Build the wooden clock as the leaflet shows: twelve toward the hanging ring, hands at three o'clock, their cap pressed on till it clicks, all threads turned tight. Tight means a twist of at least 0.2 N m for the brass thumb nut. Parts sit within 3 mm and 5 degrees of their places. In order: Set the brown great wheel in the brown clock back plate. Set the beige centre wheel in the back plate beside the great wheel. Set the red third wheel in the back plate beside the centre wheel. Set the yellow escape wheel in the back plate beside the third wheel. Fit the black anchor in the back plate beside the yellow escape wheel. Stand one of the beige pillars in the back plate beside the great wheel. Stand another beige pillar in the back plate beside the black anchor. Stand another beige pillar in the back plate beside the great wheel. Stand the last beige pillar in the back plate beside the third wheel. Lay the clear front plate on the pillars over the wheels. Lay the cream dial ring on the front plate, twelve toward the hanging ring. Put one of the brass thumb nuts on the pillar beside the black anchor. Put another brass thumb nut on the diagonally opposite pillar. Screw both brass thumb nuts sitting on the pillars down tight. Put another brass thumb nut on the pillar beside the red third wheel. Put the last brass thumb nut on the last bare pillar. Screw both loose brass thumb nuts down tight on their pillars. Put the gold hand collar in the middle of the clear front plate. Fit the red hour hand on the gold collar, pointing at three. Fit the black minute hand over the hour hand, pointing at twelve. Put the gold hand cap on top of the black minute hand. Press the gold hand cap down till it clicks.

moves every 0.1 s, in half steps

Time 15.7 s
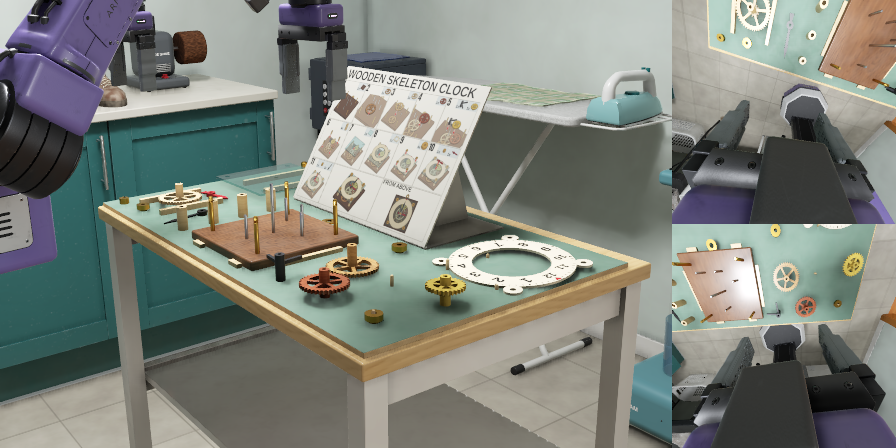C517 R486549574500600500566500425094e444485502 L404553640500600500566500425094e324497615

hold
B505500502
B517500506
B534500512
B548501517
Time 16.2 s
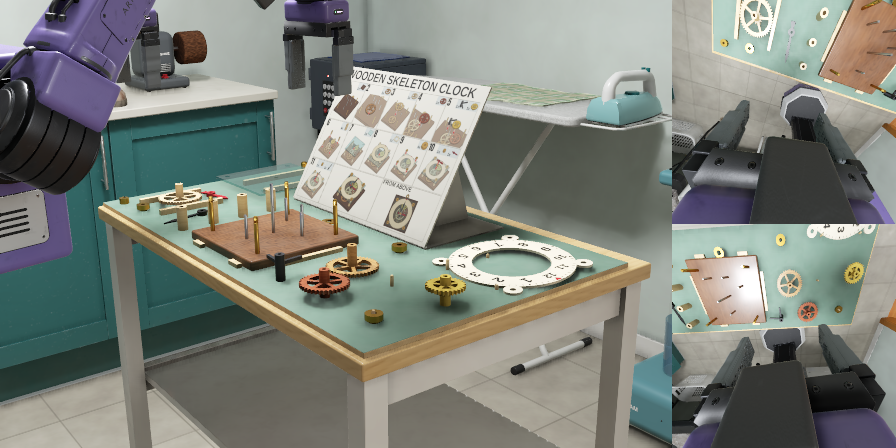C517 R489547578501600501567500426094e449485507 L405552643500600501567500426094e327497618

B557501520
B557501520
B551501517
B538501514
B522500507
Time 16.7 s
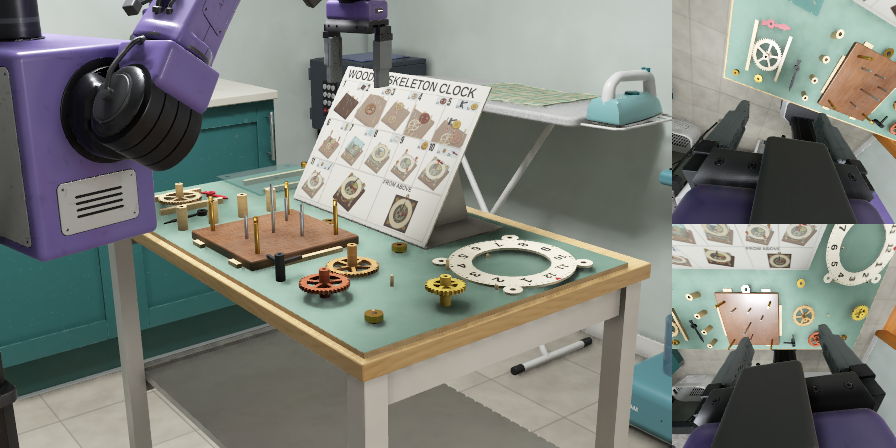C517 R504549608500600500572500431094e467485530 L417554667499600499572500431094e338497633

hold
hold
hold
hold
hold
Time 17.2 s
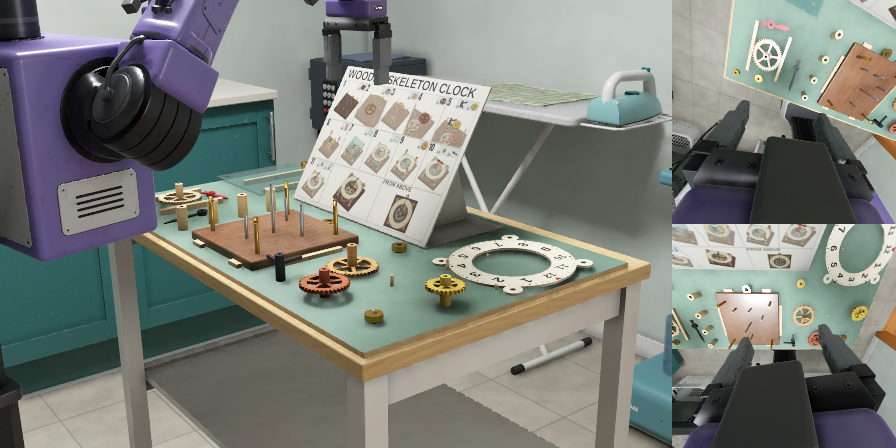C517 R504548607500600500572500431094e468485532 L417553666500600500572500431094e339497635

hold
hold
hold
hold
hold
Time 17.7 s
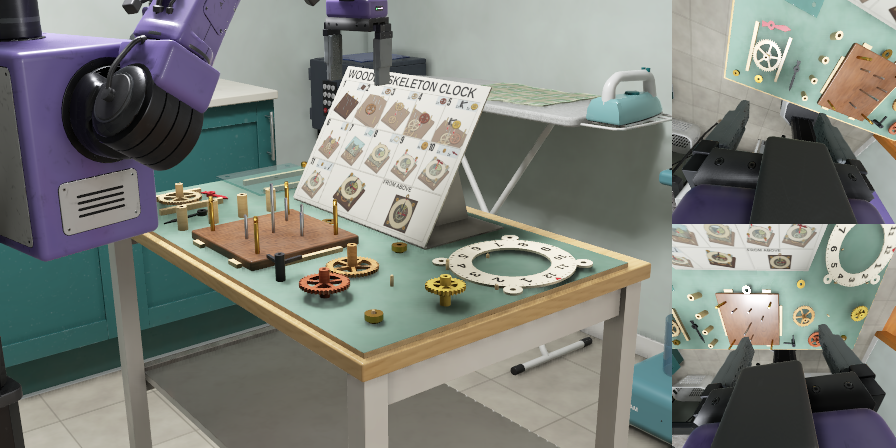C517 R504548607500600500572500431094e468485532 L417553666500600500572500431094e339497635

hold
R499494496500500500495
R499492486500500500488
R494512466
R492542450500498500491
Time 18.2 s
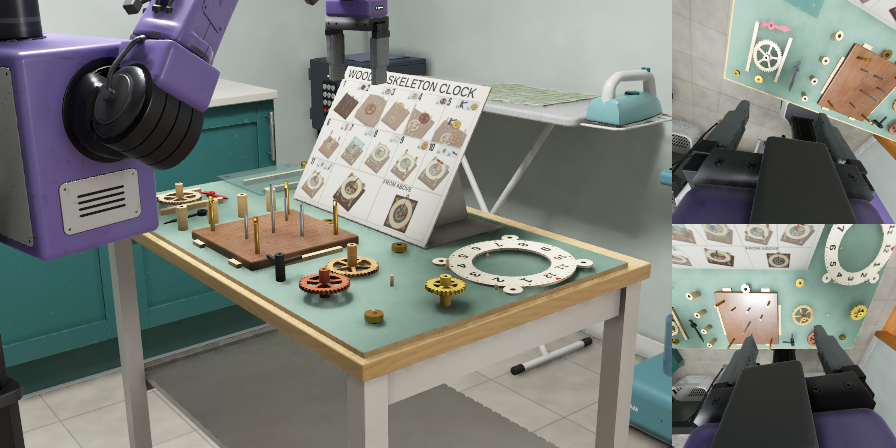C517 R504549605500600500572500431073e467484530 L417553666500600500572500431094e339497635

R490576433
R489596422500498500491
R488608416
R486614417500498500491
R487620423
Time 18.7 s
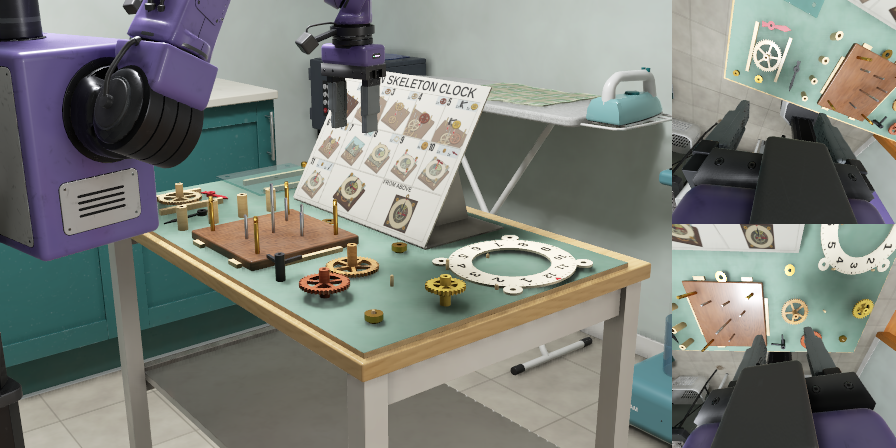C517 R502567590500600500573500432055e466479522 L417553666500600500572500431094e339497635

R487624431500498500490
R490630443500498500500
R493632452500498500493
R493628465
R496618476500498500500
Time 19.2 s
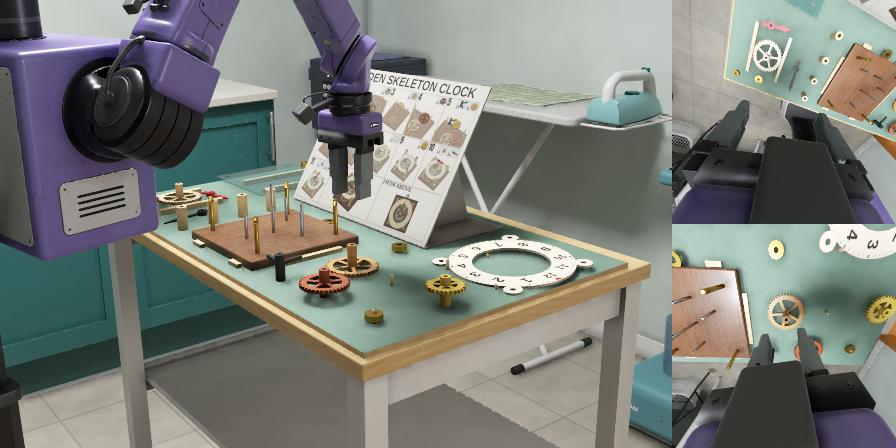C517 R500592581500600500574500432038e470481524 L417553666500600500572500431094e339497635

R497594486
R499570494
R500542498
R500522498500500500497
R500508500500500500497
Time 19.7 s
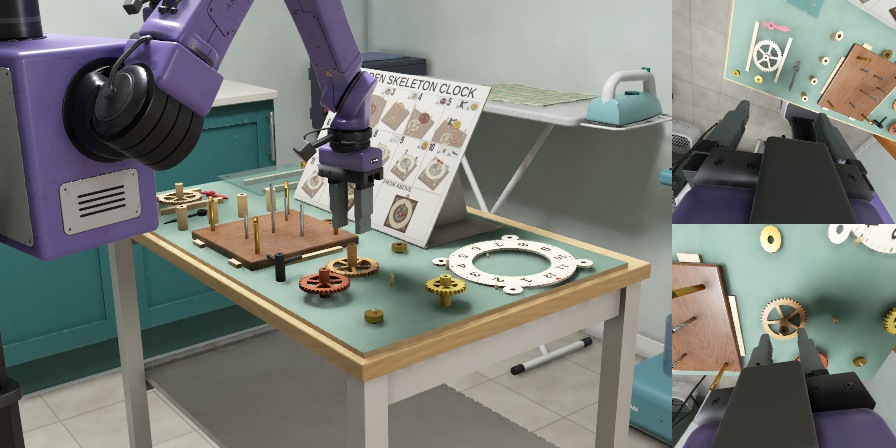C517 R500603579500600500574500433035e473486529 L417553666500600500572500431094e339497635

R500502500500500500497
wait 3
R500510500
R500520500
R500540498
R500550500
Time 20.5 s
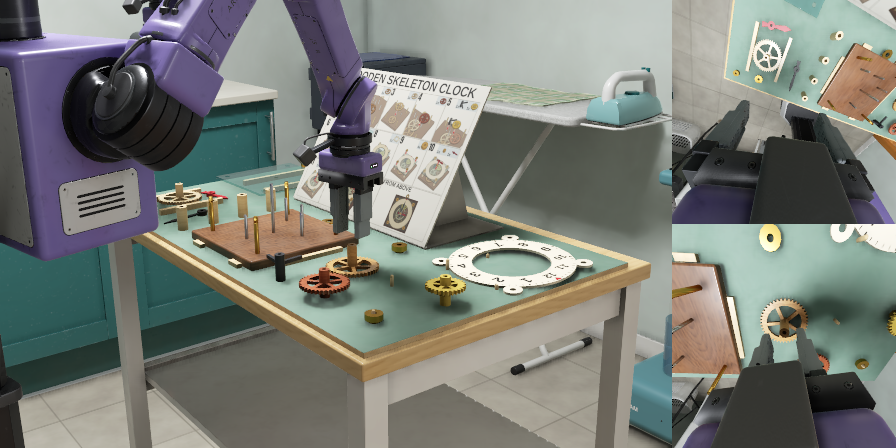C517 R500606579500600500574500433035e474487531 L417553666500600500572500431094e339497635

R500552500
R500546500
hold
R500516498
hold
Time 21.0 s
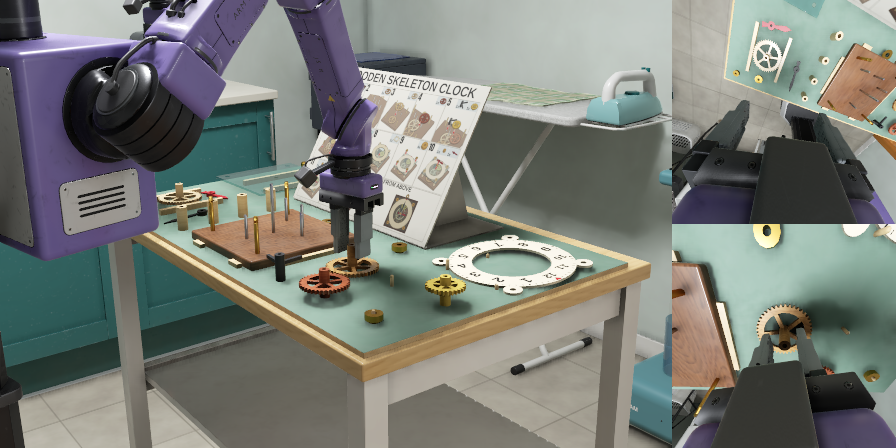C517 R500614579500600500574500433035e476492534 L417553666500600500572500431094e339497635

hold
hold
R500500500500500500465
hold
hold
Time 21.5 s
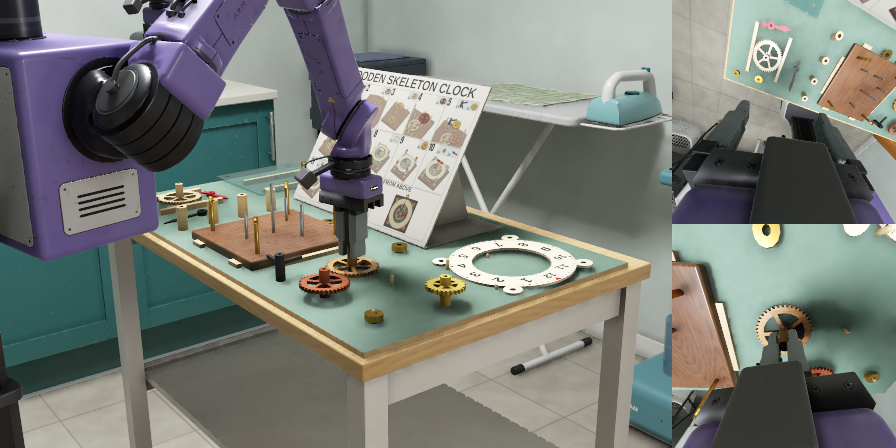C517 R500614579500600500574500433014e476492534 L417553666500600500572500431094e339497635

hold
R500492500 L499496502500500500494
R500480500 L498490509
R500458500 L494502524500502500486
R498432500 L488530544
R479416505 L485564563500504500489
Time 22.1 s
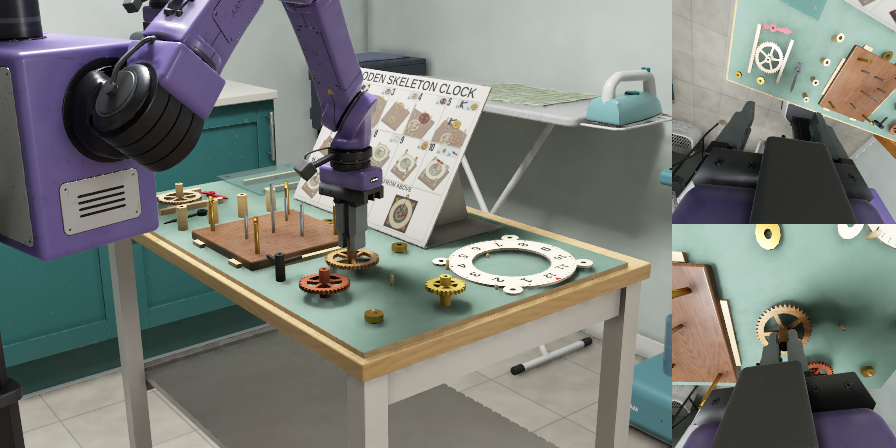C517 R500609579500600500574500433014e475489532 L416553669500600500572500430080e339497635

R444410514 L482594577
R409416524 L482614577500504500489e505558538
R386424530 L482630568
R379432536 L486640551502504500489
R379436544 L489646531502504500500
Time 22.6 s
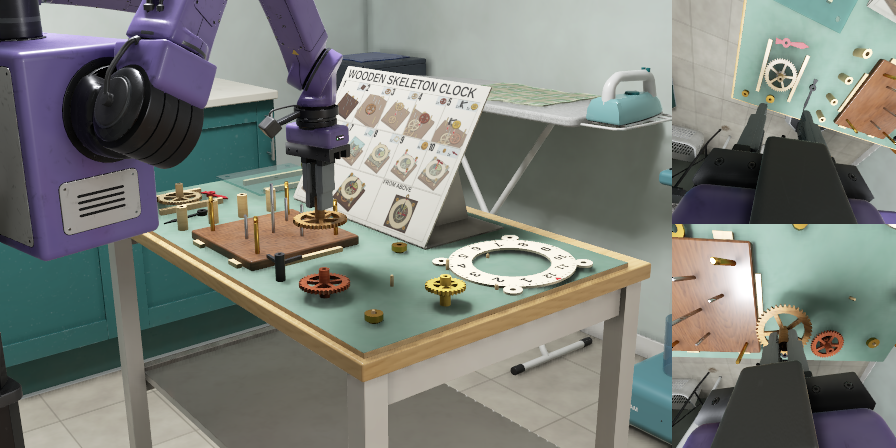C517 R485593584500600500574500433014e462480527 L413574682500600499570500429047e341507642

R386438555e440484500 L496644515502504500492e509554527
R393438567e466494504 L499638504
R401440582e489506513 L500618500501504498497
R408444595e505516528 L500594500
R419470598e513532546 L500562500
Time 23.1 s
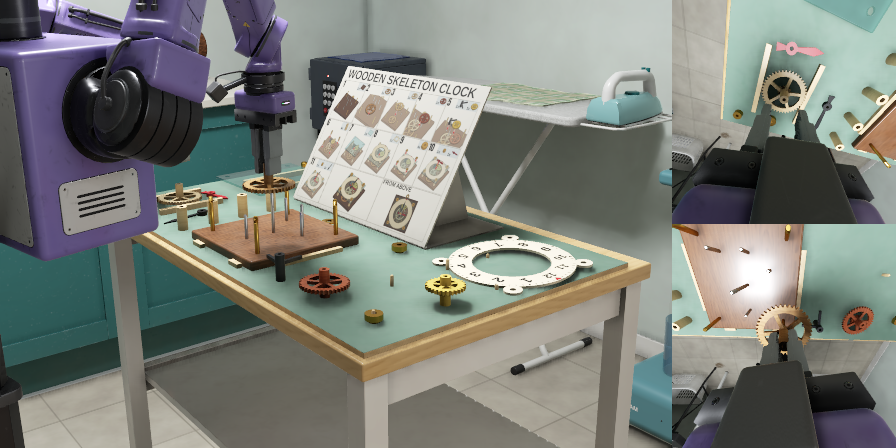C517 R465582596500600500574500433014e455478528 L412599684500600500569500427036e343516646

R428510594500500500500e518546564 L500534500
R444552573e527558570 L500516500500500500500
R464582548e524558564
R481590525e519548551
R492578510
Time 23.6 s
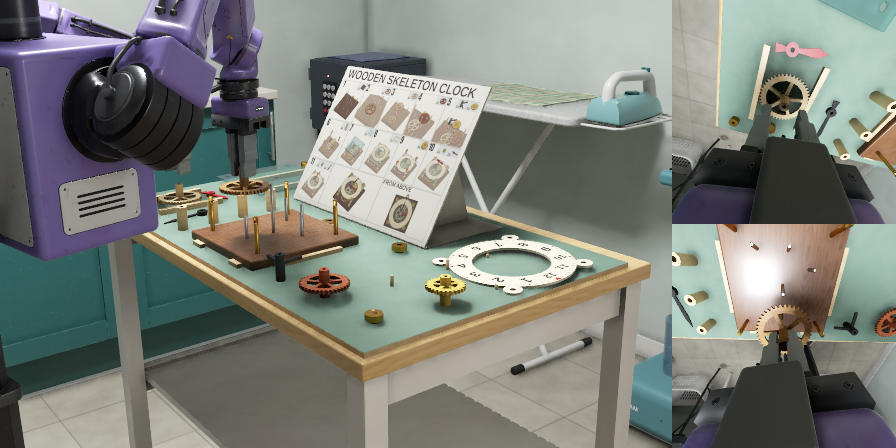C517 R454589610500600499574499433014e458488540 L412603684500600500568500427036e343518647

R499556502
hold
R500514500
hold
R500502498
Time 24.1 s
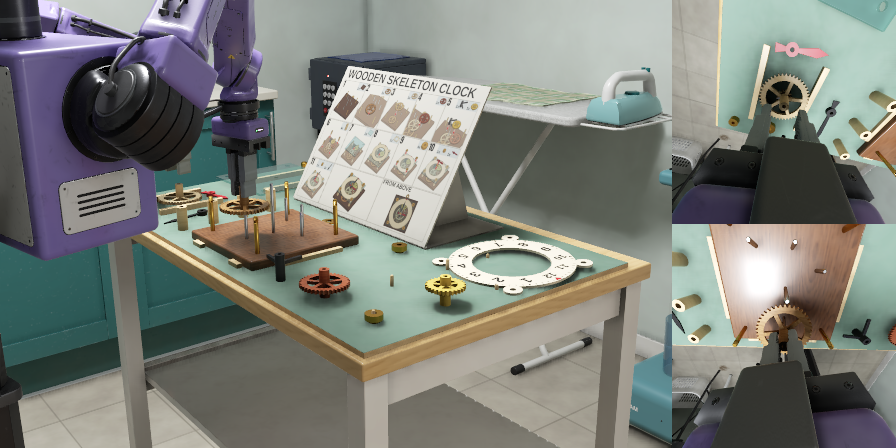C517 R454596610500600500574500433014e459491543 L412603684500600500568500427036e344518647

hold
hold
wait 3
R502504500
R502508500e513508501
R502512500e519512504
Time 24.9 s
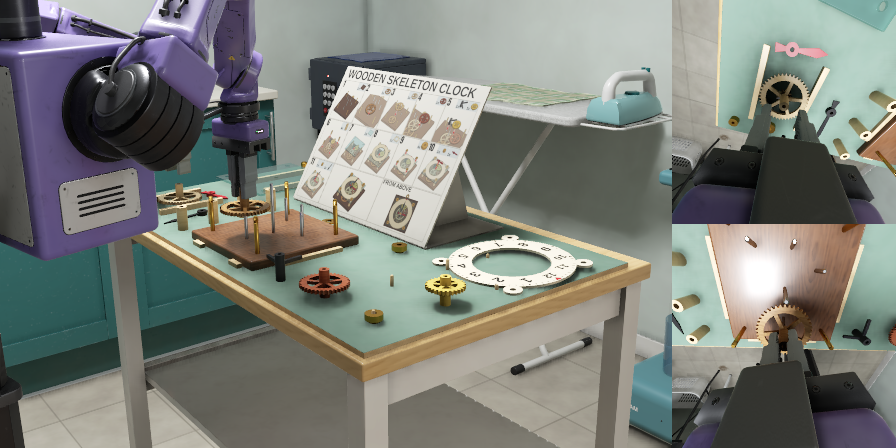C517 R454597610500600500574500433014e459491543 L412603684500600500568500427036e344518647

R500514502e521512503
R500516502
R500516500
L500500498
hold
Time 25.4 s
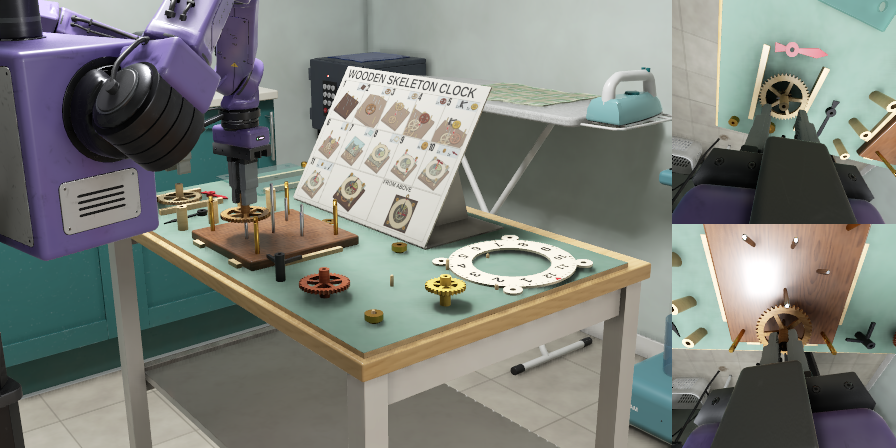C517 R454600610500600500574500433014e462493544 L412603684500600500568500427036e344518647

hold
hold
R500510500 L500510500
R500522500 L500522500
R500536500 L500540498
R500546500e510526516 L500552498
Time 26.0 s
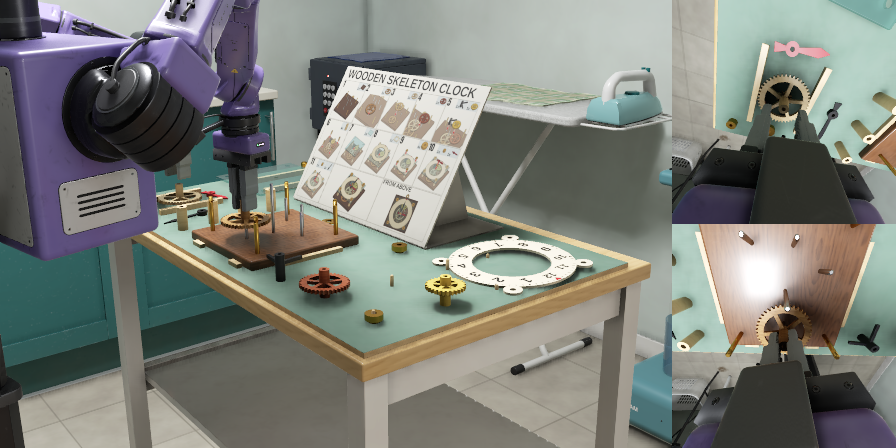C517 R454603610500600500574500433014e462494546 L412607684500600500568500427036e344518647

R500546500e516528517 L502552500
R500540500e520526514 L500546500
R500526500 L502528500
L500516498
hold
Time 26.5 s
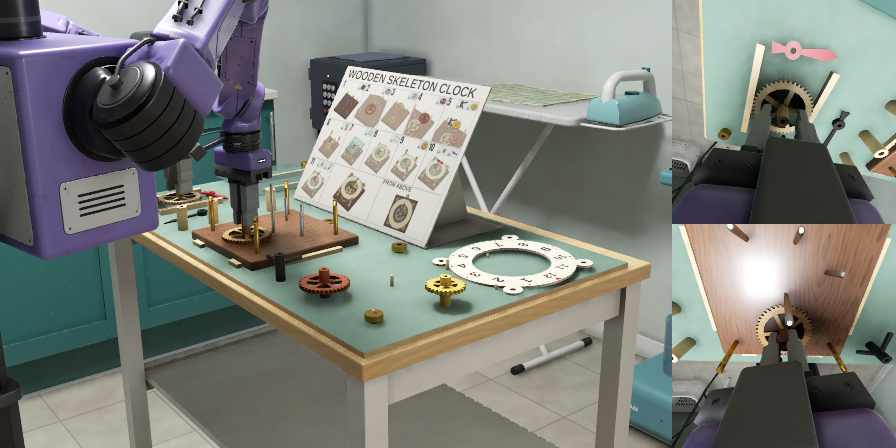C517 R454609610500600500574500433014e464499548 L412614684500600500568500427036e346521648

hold
L500500500
R500502500500500500516 L500500500500500500464
hold
hold
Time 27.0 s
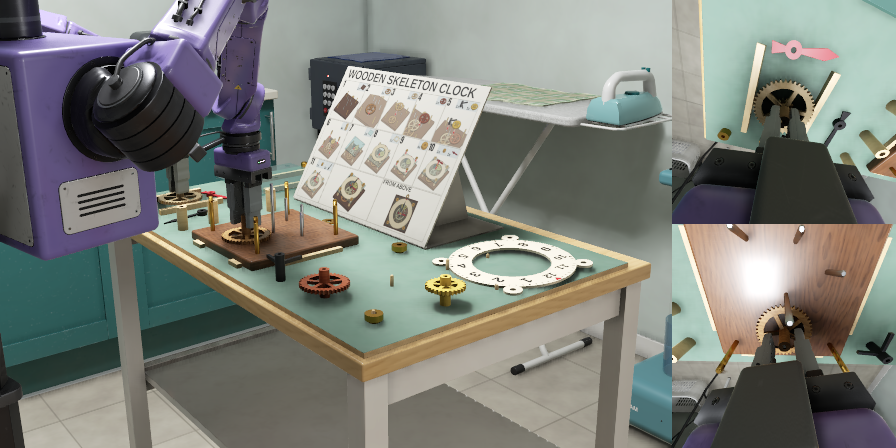C517 R454610610500600500574500433030e464499548 L412614684500600500568500427014e346521648

hold
R500496500 L500498500
R500484500 L500486500
R500466500 L500470500
R501438498 L502442500
R503418495 L503422495
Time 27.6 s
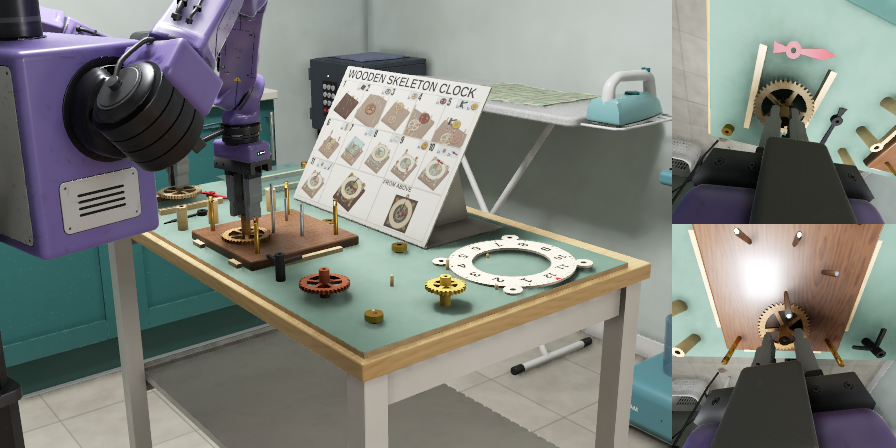C517 R454604610500600500574500433030e464497547 L412609684500600500568500427014e345520648

R513424476 L516424480e491472490
R523448457 L528440462
R535472440 L539456449
R543484430500500502503 L549464441
R554492411 L560466426
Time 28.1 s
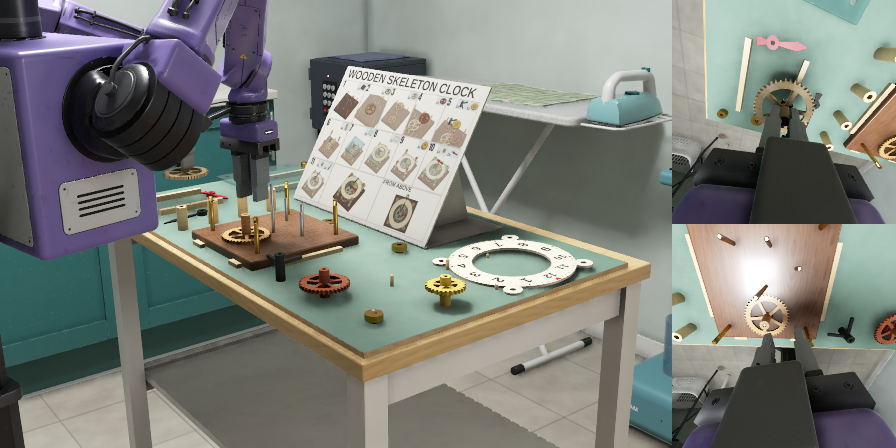C517 R458596603500600500574500433030e467489537 L417599678500600500568500427014e346514646

R562498392e544464419 L573464410e544466487
R569502376e546466411 L582462398e554464485
R573506369500500500504e545470405 L586462390e562464483
R576506366e539472400 L590462387e567462478
R576508366e537478398 L590462387e572462474
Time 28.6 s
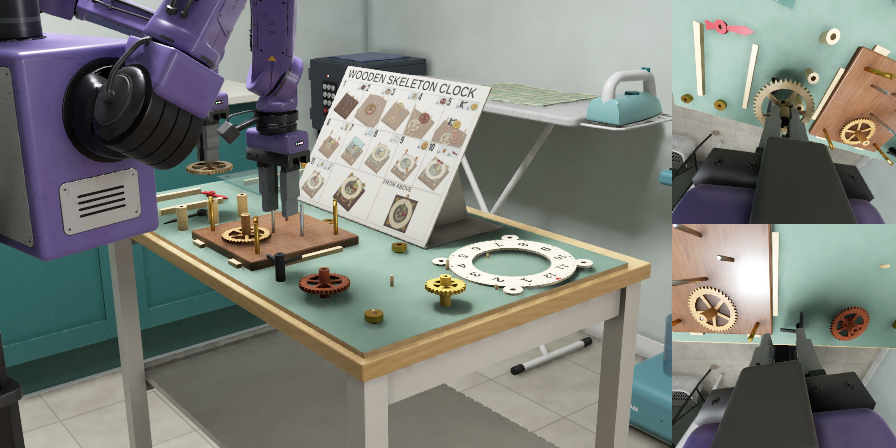C517 R473596579500600501574501433034e475482521 L434591658500600500568500427014e356507643

R576506366e534482395 L588462388e575464469
R575508368e530488396 L588460388e578466466
R569516378e525496407 L588462390e579470462
R560526393498500500503e522502429 L590460389e582472457
R541536424e518508465 L590462389e583476453
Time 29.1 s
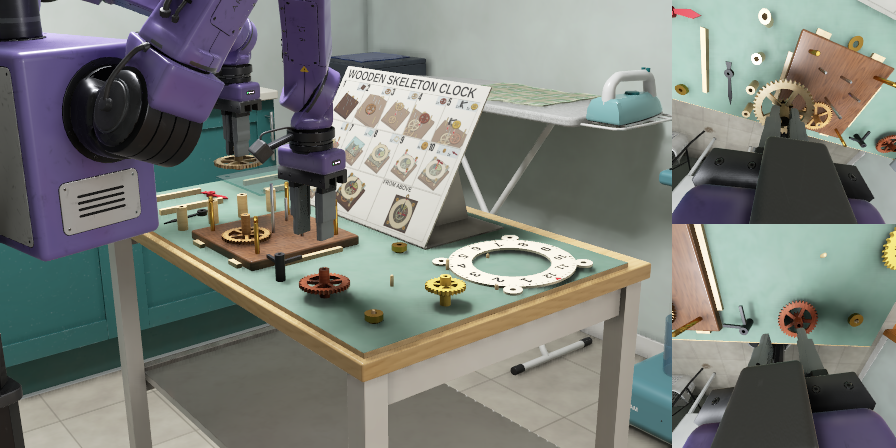C517 R486599555499600501574501433037e481480502 L451584636500600500568500427014e371501636

R526540455498500499500e516510496 L586464390e582480449
R512532481e509508512 L580478398e579488452
Re505504513 L571494411e572498458
L548516437
L528528462
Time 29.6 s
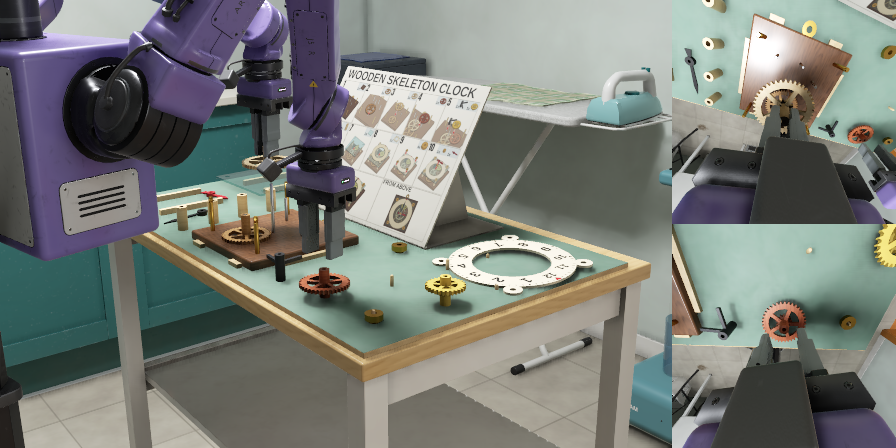C517 R488604552500600500574500433037e483481501 L465582619499600500568500427014e385498628

R500500500 L513526485
hold
L500508500
hold
hold
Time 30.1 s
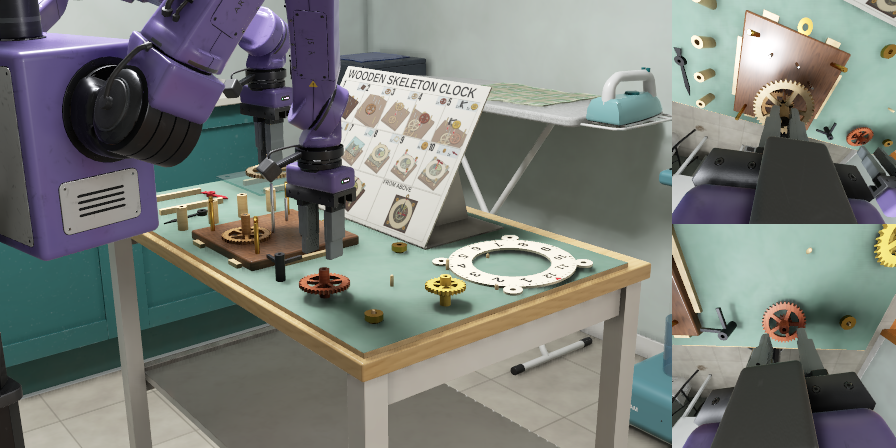C517 R488604552500600500574500433037e483481501 L466585618500600500568500427014e388499627

hold
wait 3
L500502498
L497506497
L497512497
L498514499
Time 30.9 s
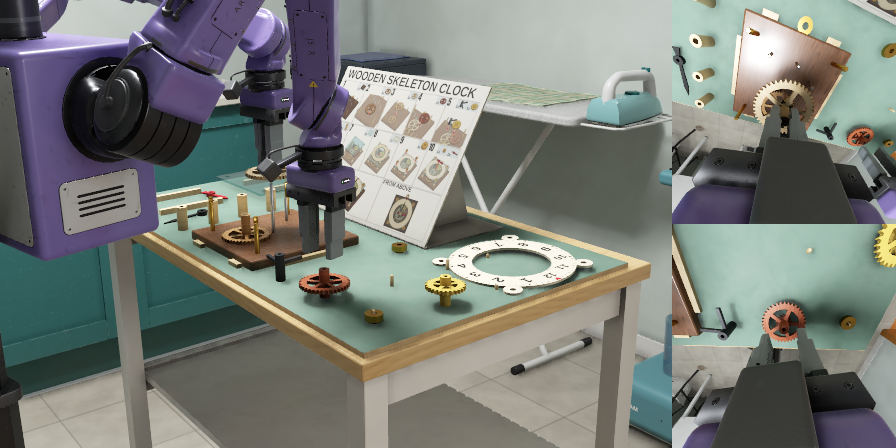C517 R488604552500600500574500433037e483481501 L465585618500600500568500427014e388500627

L500516500
L500516500
hold
hold
hold
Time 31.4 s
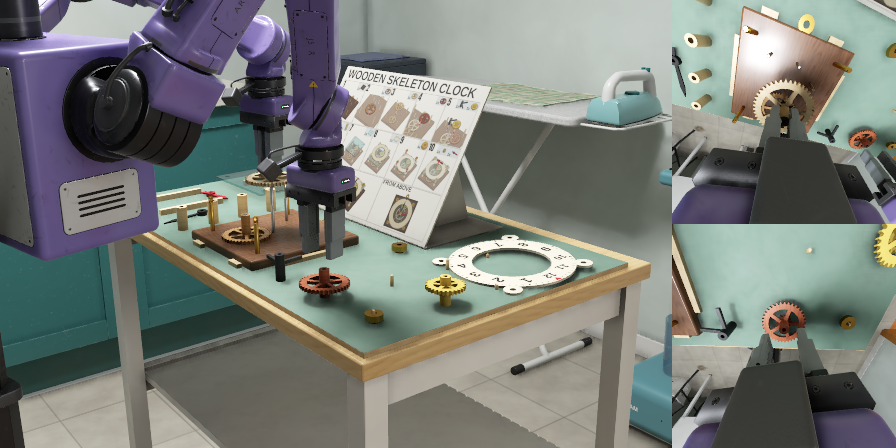C517 R488604552500600500574500433037e483481501 L465588618500600500568500427014e388500627

hold
L500512500
L500526500
L500544500e512520507
R500502500 L500554500e515526509
R500510500 L500562500e516530508
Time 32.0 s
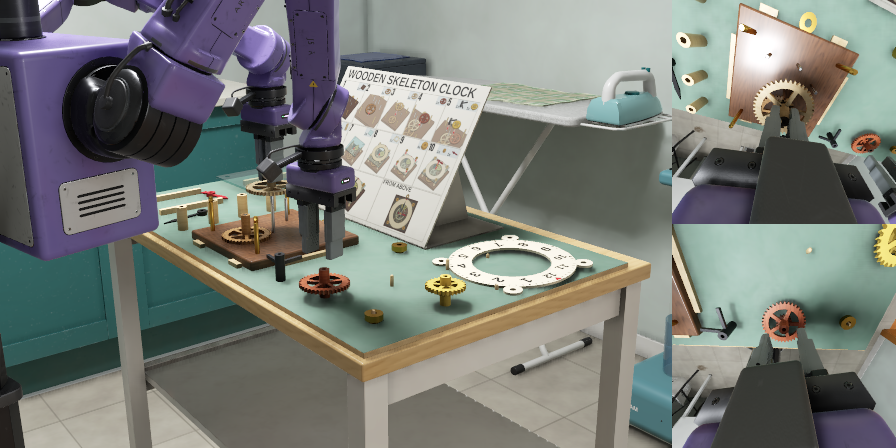C517 R488604552500600500574500433037e483481501 L465593618500600500568500427014e390503628

R500522502 L500564500e518530506
R502536501 L500566500e518530506
R502550501 L500564500e518528506
R502550501 L500558500e517526504
R500544502 L500548500e515522503
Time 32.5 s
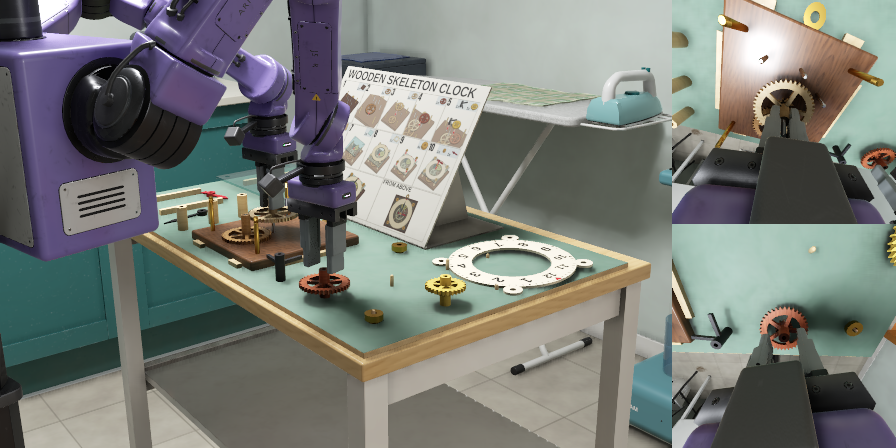C517 R489610552500600500574500433037e485484508 L465605618500600500568500427014e393508629

R500528500 L500534500e509516502
hold
hold
hold
hold
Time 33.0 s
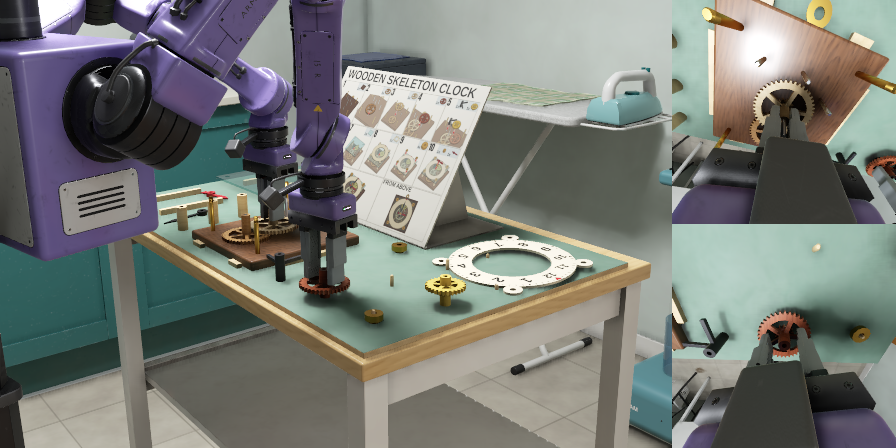C517 R489614552500600500574500433037e485485511 L465609618500600500568500427014e395510629

R500500500500500500463 L500500500500500500516
hold
hold
hold
hold
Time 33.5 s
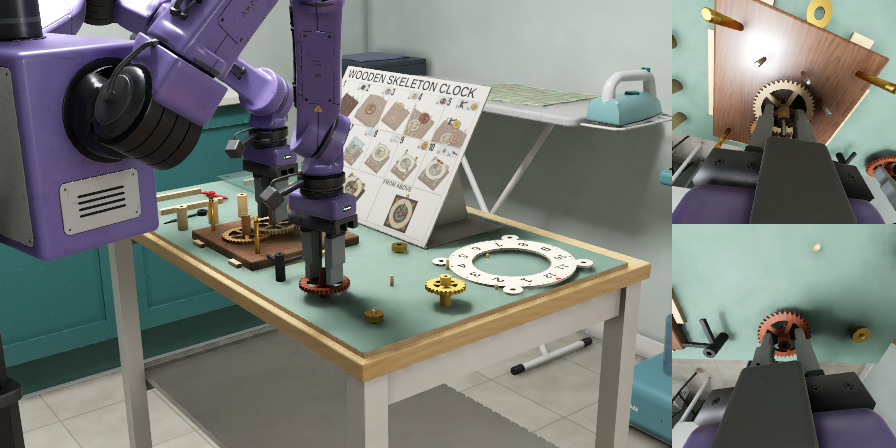C517 R489614552500600500574500433016e485485511 L465610618500600500568500427030e395510629

hold
R500498500 L500498500
R500488500 L500488500
R500472500 L500472500
R500446500 L498444499
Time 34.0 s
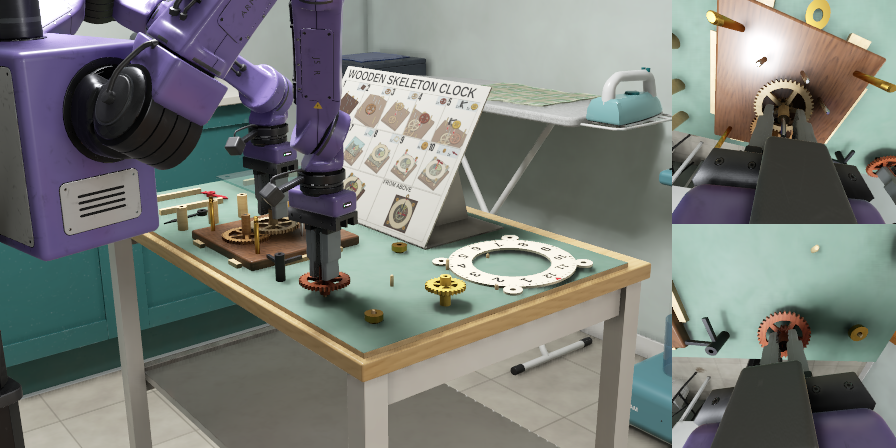C517 R489612552500600500574500433014e485485510 L465607618500600500568500427030e394510629

R498426507 L498418499
R492422541 L498390499e466452494
R485430582 L494376499e459448493
R479446616 L474374502e444446497
R475460636 L449386510e426444502
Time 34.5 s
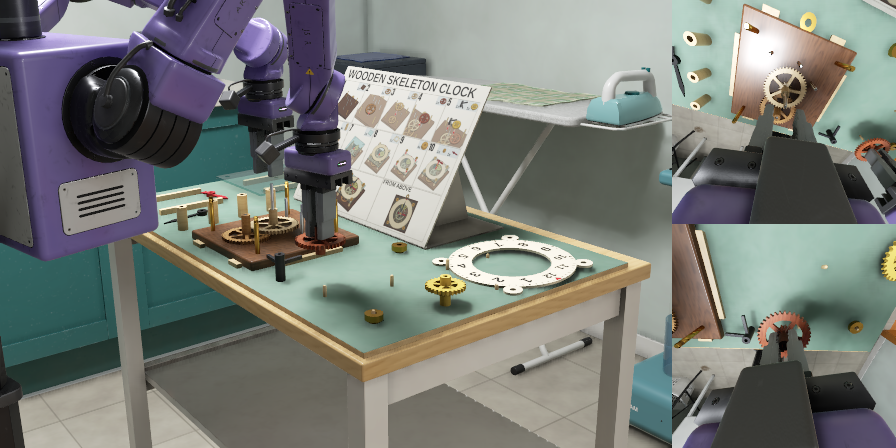C517 R487599560500600500574500433014e482481506 L464589617501600500568500427030e388501628

R474470640 L415422515e406450513
R473472641 L389460519e390462523
R472474639 L371496527e384480530
R474474638 L367518537e380496533
R474474638 L371528552e380510533
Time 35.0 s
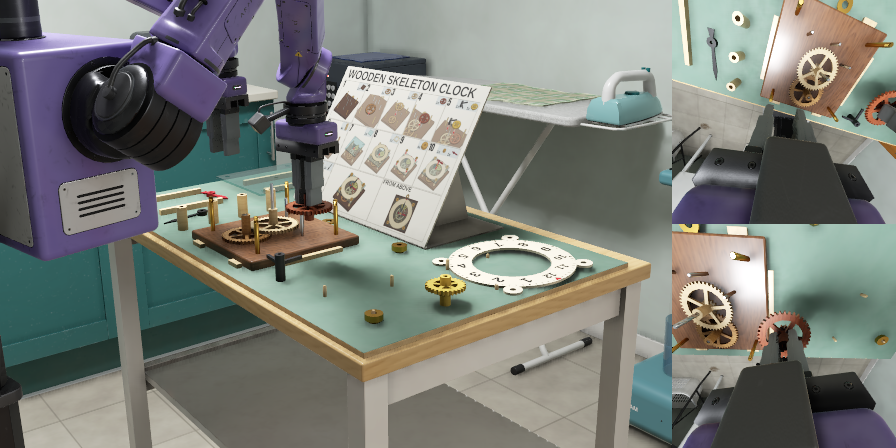C517 R482593589500600500574500433014e480486522 L443581623501600500568500427030e368494632

R475478636 L378532567e382522533
R477490625 L388532581e388532531
R480508606 L396534589e394540530
R487524573 L410536588e409544524
R492534541 L425540580e427544520
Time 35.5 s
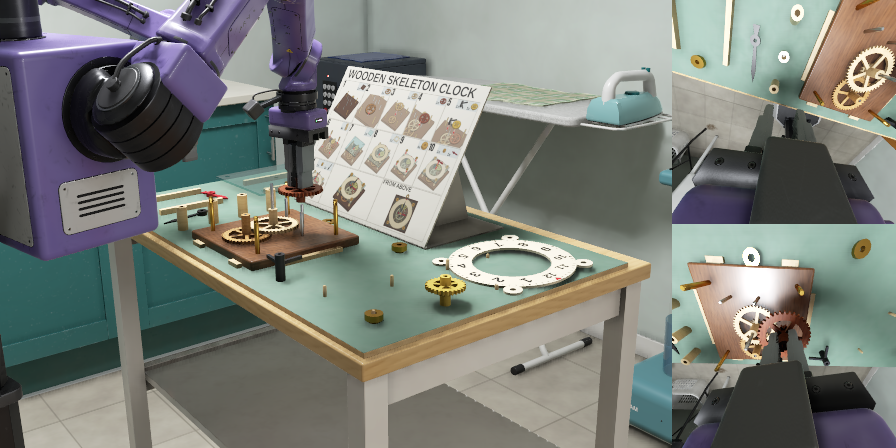C517 R478593610500600500574500433014e476495538 L423586638501600500568499427030e346499638

R498528517 L446544558
L467542535
L485532514
hold
hold
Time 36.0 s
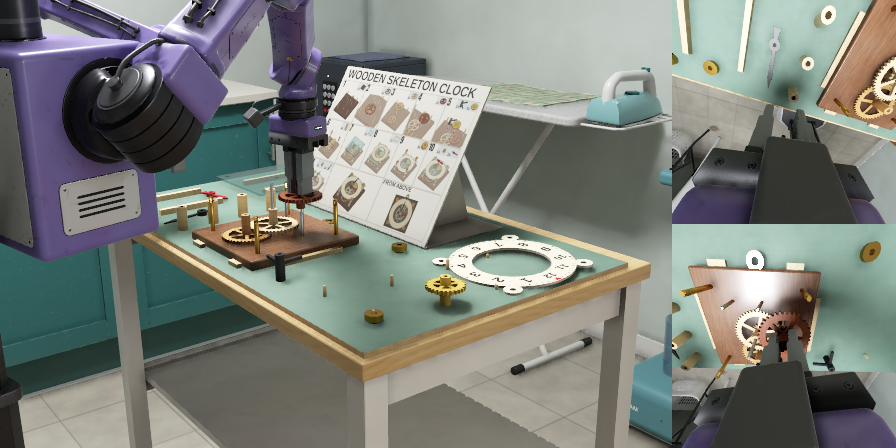C517 R478596612500600500574500433014e476497540 L418593644500600500568500427030e340504640

hold
hold
L500500500
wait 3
R500504502
R502508501
R502512501
R502514501
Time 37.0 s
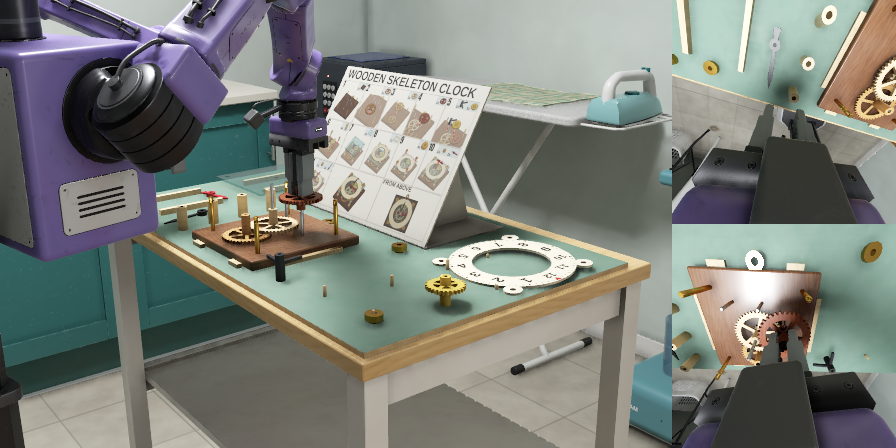C517 R478597612500600500574500433014e476498540 L418593644500600500568500427030e341504640

R500516500
R500514500
R500510500
R500506500
hold
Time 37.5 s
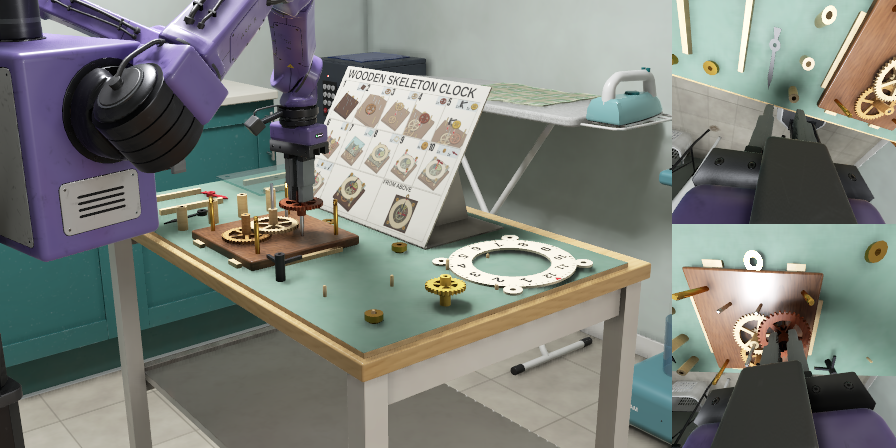C517 R479599612500600500574500433014e476499541 L418593644500600500568500427030e341504640

hold
hold
R500510500
R500520500
R500536500
R500546500
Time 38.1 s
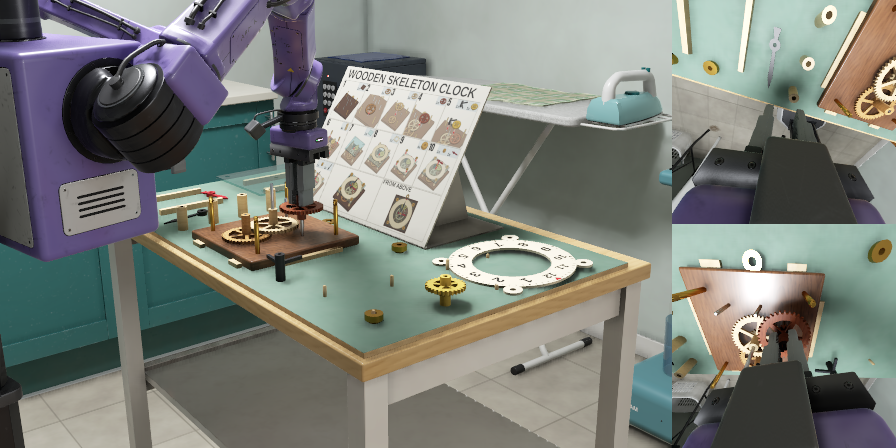C517 R478601612500600500574500433014e476500542 L418593644500600500568500427030e341504640

R500546498
R500540500
R500526498
R500514500500500500516
hold
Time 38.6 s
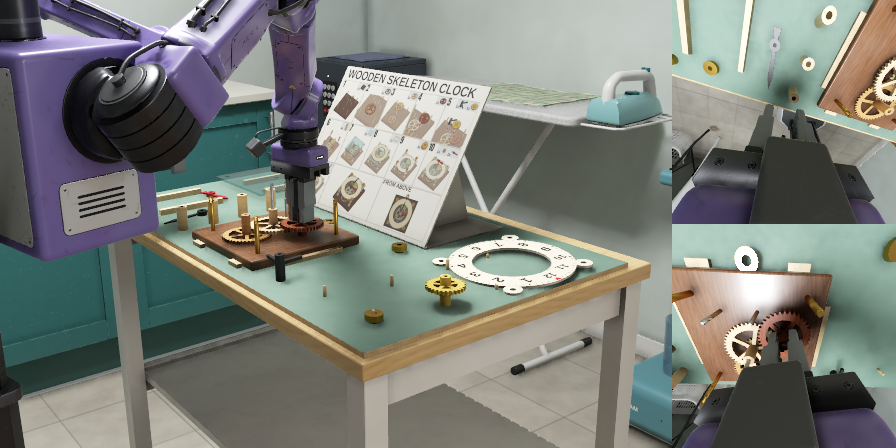C517 R479609612500600500574500433028e476503545 L418593644500600500568500427030e341504640

hold
hold
R500498500
R500486500
R500470500
R500442498
